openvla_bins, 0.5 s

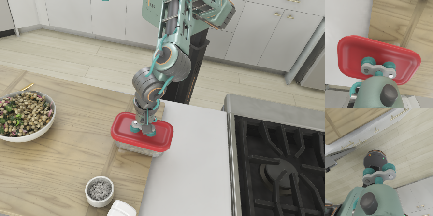R -221 -385 923, -13 69 71, -93 -33 15, 40. L -59 71 797, -14 67 73, -97 -25 4, 0. Camera 721, 14 -67 -73

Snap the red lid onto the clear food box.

128 128 128 128 128 128 255 127 133 133 127 129 127 255
